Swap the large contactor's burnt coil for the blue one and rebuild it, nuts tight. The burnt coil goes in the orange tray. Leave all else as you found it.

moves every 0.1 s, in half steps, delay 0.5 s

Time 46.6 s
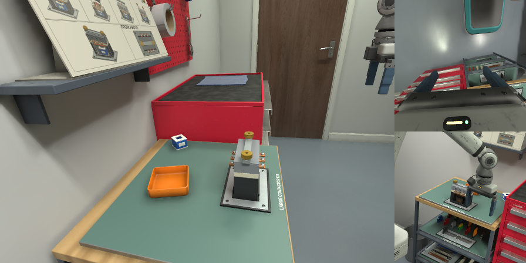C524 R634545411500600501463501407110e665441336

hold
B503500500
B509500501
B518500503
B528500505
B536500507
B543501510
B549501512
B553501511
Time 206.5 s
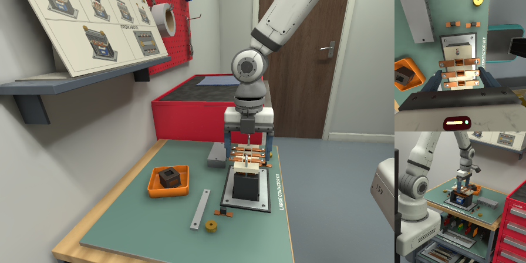C524 R527575369499600500596501473087e584446345

hold
R500500500500500500518
hold
hold
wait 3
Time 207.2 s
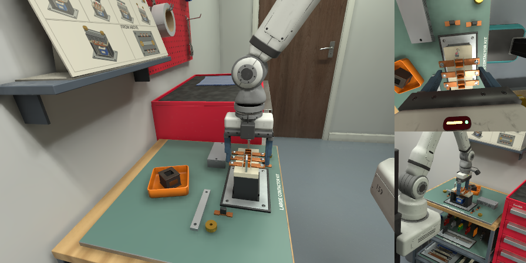C524 R527577369499600500596501473087e582447346

hold
hold
R500488500500500500460
R500470500500500500460
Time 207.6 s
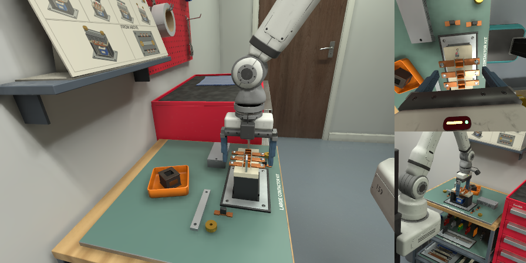C524 R527577369499600500596501473105e582447346

R498444496500500500460
R493424489500500500460
R475414467500500500460
R456420444500500500460
R439450423500500500460
R432488414500500500465
R440538421
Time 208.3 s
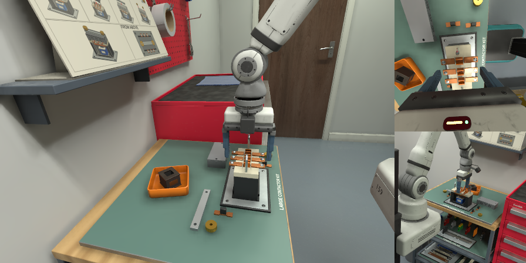C524 R527572369499600500596501473090e586445344

R451578437
R467606458
R480614475
R491604488
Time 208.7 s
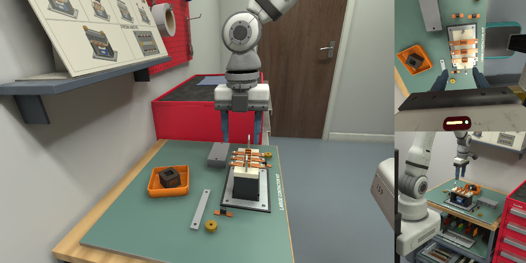C524 R520557359499600501596501473054e591442338

R498586496
R500560500
R502538501
R501516498
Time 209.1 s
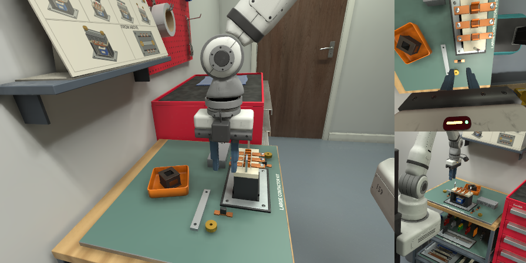C524 R509569345500600501596501472028e577448335

R501506498
R500500500
hold
hold
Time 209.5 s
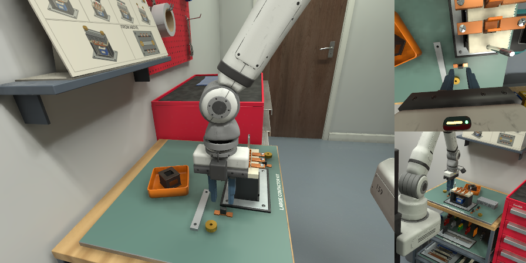C524 R508587344499600501596501473028e565455336

hold
R500510500
R502518501
R502522501
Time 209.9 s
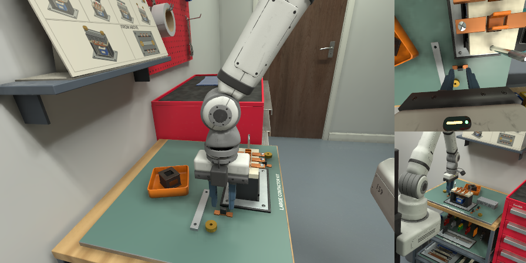C524 R508589344499600501596501473028e564456336

R500518500
R500512500
hold
hold
R500498500500500500472
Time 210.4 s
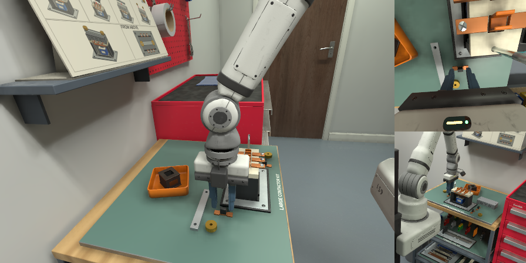C524 R508591344499600501596501473028e562457337

hold
hold
hold
hold
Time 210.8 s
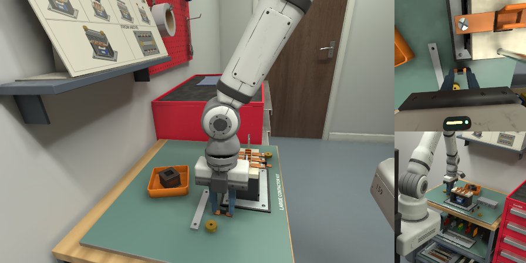C524 R508594344499600501596501473028e561459337

hold
hold
hold
R500488500
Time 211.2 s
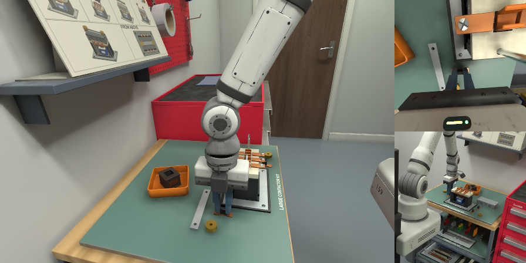C524 R508593344499600501596501473013e561459337

R500472500
R502442501
R502418501
R504396505
R508386509
R518382520
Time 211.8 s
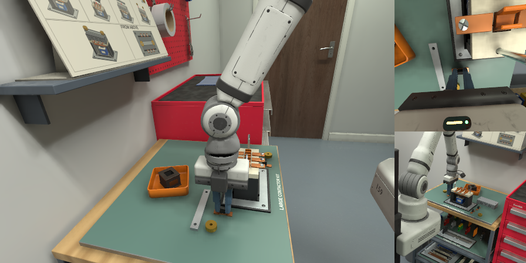C524 R508592344499600501596501473013e561458337

R530388529
R545412547
R558444559
R562490564
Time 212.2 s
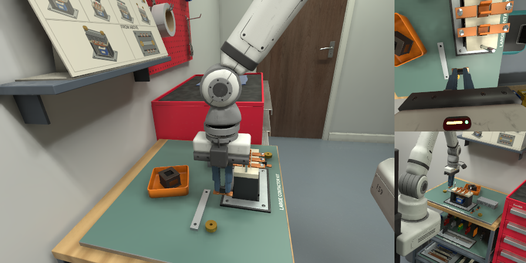C524 R508575345499600501596501473013e571451336

R556526558
R538552538
R518558520
R506550506
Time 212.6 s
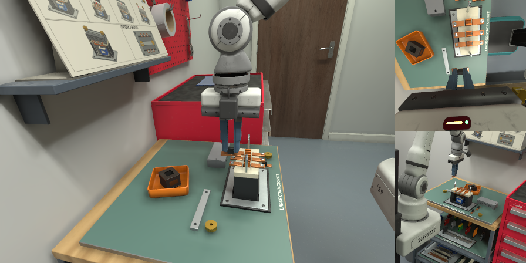C524 R515555352499600500596501472013e588443336

R502534501
R501516498
hold
hold
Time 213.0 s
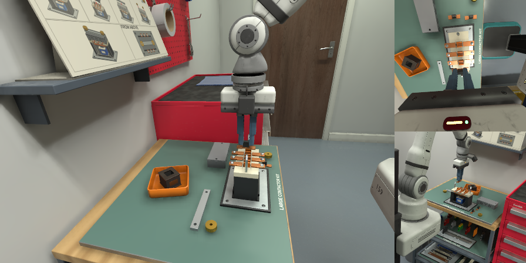C524 R525560362499600500596501472013e593441339

hold
hold
hold
hold
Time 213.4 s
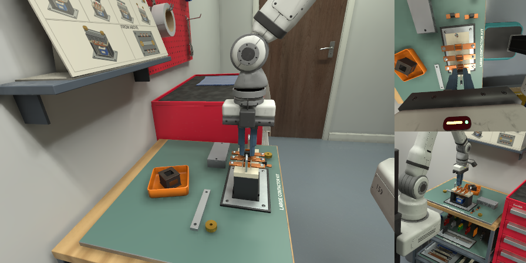C524 R525567362499600501596501473013e589443340

R502502501
R502506501500498500500
R502512501
R500516500
R500518500
R500516500
R500510500
hold
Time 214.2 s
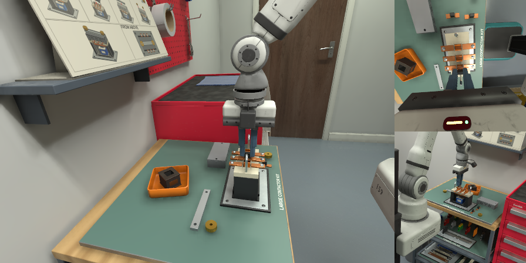C524 R526567362499600501596501473013e588443340

hold
hold
hold
R500500500500500500515
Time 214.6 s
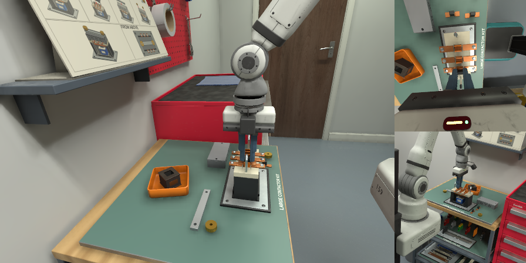C524 R526571362499600501596501473013e586444341

hold
hold
hold
hold
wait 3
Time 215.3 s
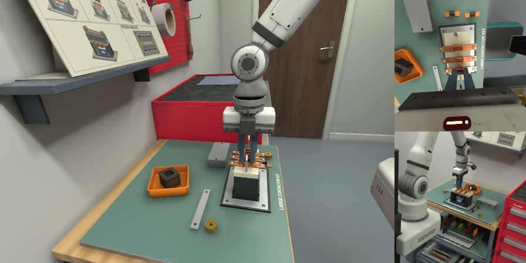C524 R526571362499600501596501473020e586444341

R500488500
R502472504
R512454519
R526442536
R541438561
R555444581
R564470593
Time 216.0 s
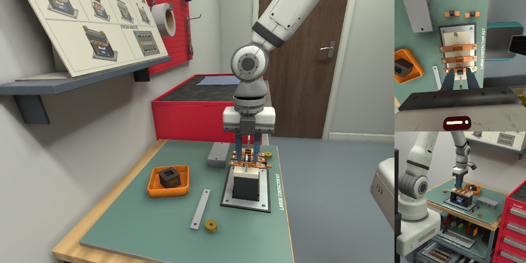C524 R526571362499600501596501473028e586444341

R566502594500502500500
R557546582
R545582566
R529608542
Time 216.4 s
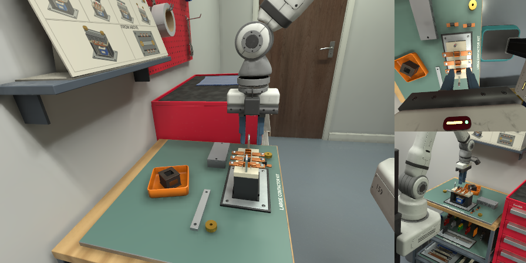C524 R530560368499600501596501473028e595441341

R516614523
R508604509
R505586503
R503558499
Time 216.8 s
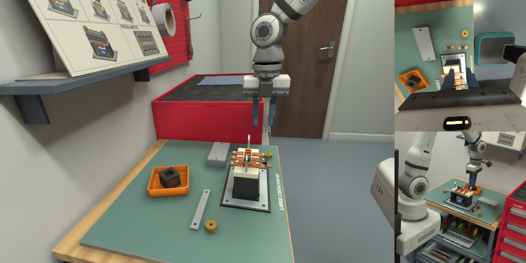C524 R542559386499600500596501472028e600440345

R501536498500500500500
R500516500
hold
hold
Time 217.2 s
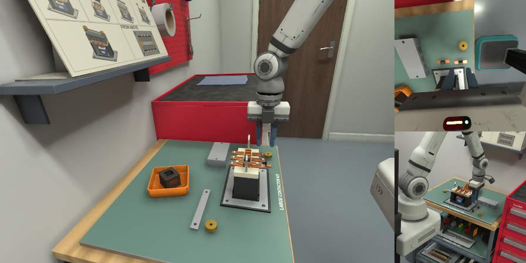C524 R546580392499600500596501473028e589447357

hold
hold
R499510497
R499518497
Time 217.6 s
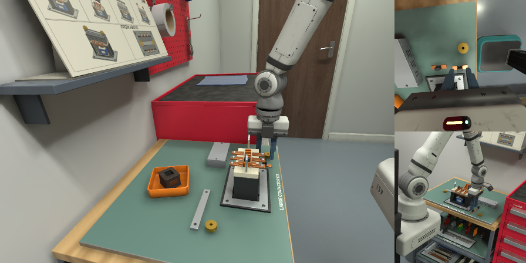C524 R546589392499600500596501473028e583451362

R499524497
R498518499
R500510500
R500504500
hold
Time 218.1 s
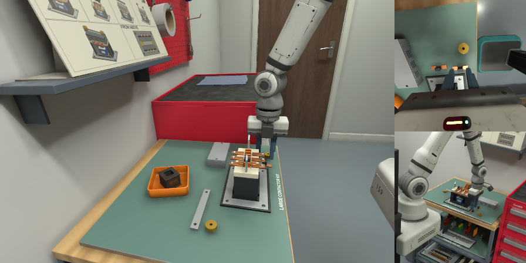C524 R546589392499600500596501473028e583451362

hold
R500500500500500500472
hold
hold
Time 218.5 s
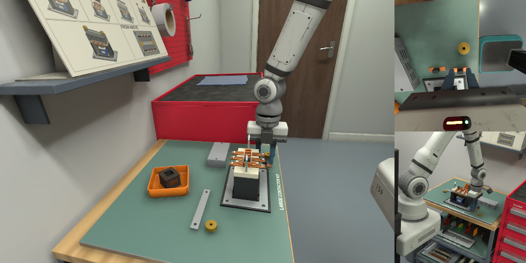C524 R546593392499600500596501473028e581453364

hold
hold
hold
hold
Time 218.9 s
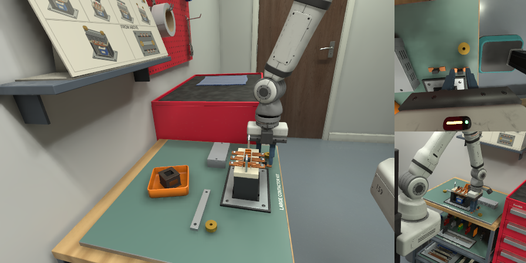C524 R546594392499600500596501473021e580453364

hold
R500486500
R500470500
R500444500
R500420500
R497398498
R493384492
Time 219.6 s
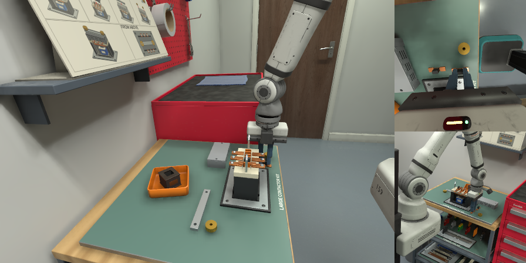C524 R546593392499600500596501473013e580453364

R485382482
R476388470
R459416451
R446448434
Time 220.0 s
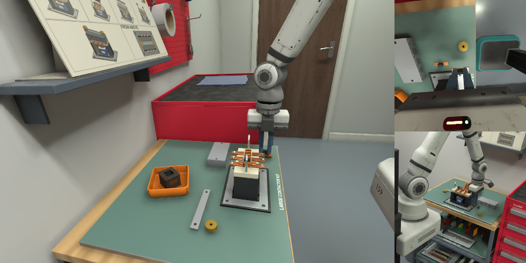C524 R546581392499600500596501473013e587448359

R438494424
R438528424
R449552436
R464556454
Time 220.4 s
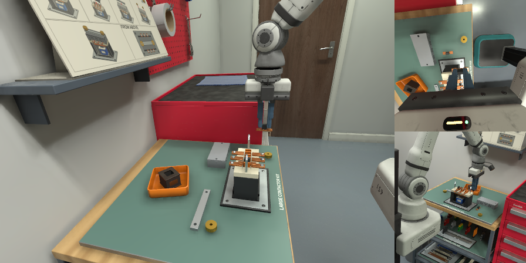C524 R543558388499600501596501472013e599441347

R482548476
R493534492
R498516499
hold
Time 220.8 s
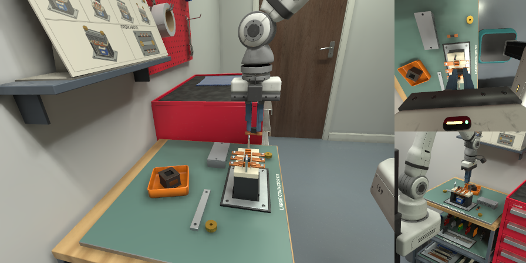C524 R531558373500600501596501473013e597441342

hold
hold
hold
hold
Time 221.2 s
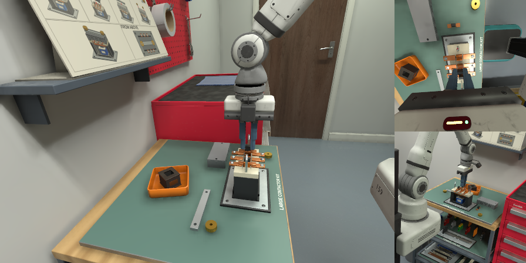C524 R527567369499600500596501472013e589443343

hold
R500506500
R500512500500498500500
R500516500
R500516500
R501514498
R500512500
R500508500
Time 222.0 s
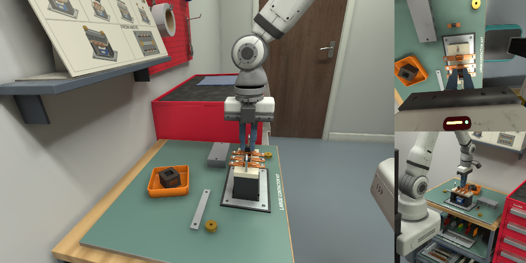C524 R527567369499600500596501473013e589443343

hold
hold
hold
hold
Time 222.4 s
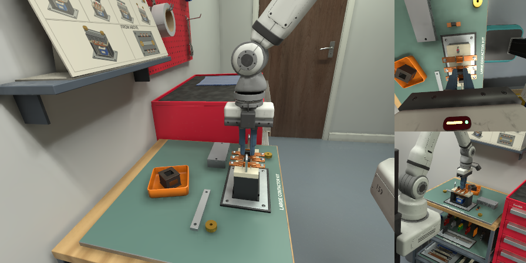C524 R527570368499600500596501473013e587444344

R500500500500500500515
hold
hold
hold
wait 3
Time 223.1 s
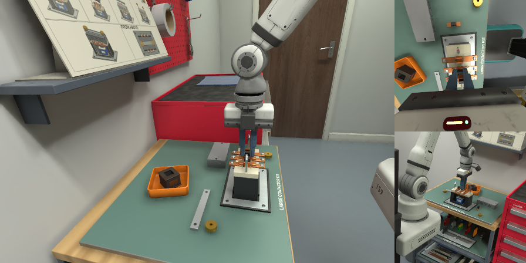C524 R527571369499600500596501473014e586445344

hold
R502486501
R502468504
R506442522
R508426546
R513434581
R517460602
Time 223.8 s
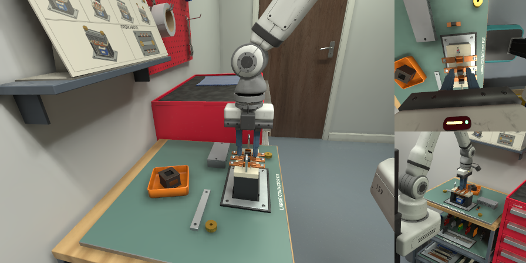C524 R527571369499600500596501473028e586445344

R517514605
R517564591
R512604563
R509620540
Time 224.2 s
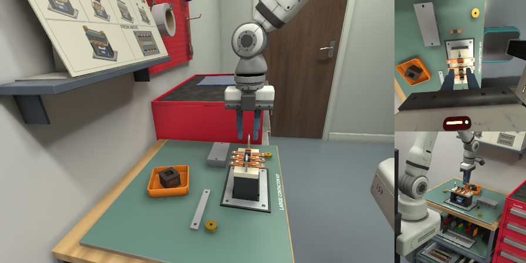C524 R528559375499600500596501473028e592442343

R505616519502502501500
R502598508
R501568503
R501542498
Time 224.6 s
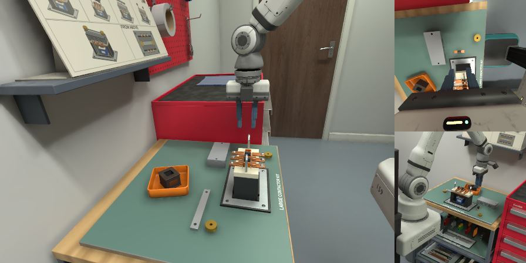C524 R532564394499600500596501473028e591444351

R501520498
R501506498
hold
hold
